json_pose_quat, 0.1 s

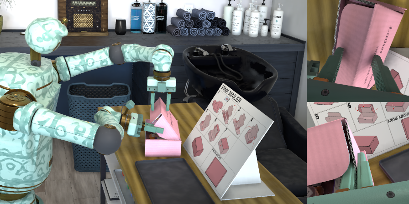R 581 -19 107, 98 -2 -18, -3 -100 -3, 2. L 579 95 157, 0 1 -100, 100 2 0, 49. Base. Camera 525 -1578 741, 1 95 -32, 100 0 4
{"right": {"position": [0.581, -0.019, 0.107], "rotation": [0.003, -0.768, 0.020, -0.640], "gripper": 0.002}, "left": {"position": [0.579, 0.095, 0.157], "rotation": [0.004, -0.701, -0.713, -0.001], "gripper": 0.049}, "base": [0.000, 0.000, 0.000]}

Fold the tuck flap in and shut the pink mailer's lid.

{"right": {"position": [0.580, -0.018, 0.107], "rotation": [0.006, -0.769, 0.021, -0.639], "gripper": 0.000}, "left": {"position": [0.585, 0.095, 0.152], "rotation": [0.022, -0.701, -0.713, 0.017], "gripper": 0.048}}
